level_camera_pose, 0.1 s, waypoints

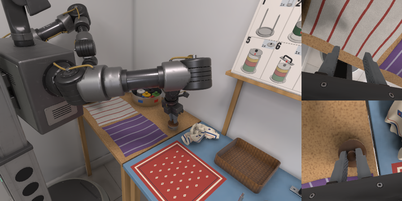R 151 563 793, 20 97 16, 62 0 -78, 16. L -279 510 895, 5 100 7, 80 0 -60, 46. Base. Camera 1418, 2 49 87, 100 -5 0
R538641448520597516562500422016 L430628474505600507580500440046 B500500500

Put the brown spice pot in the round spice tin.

R538632448520597516562500422000
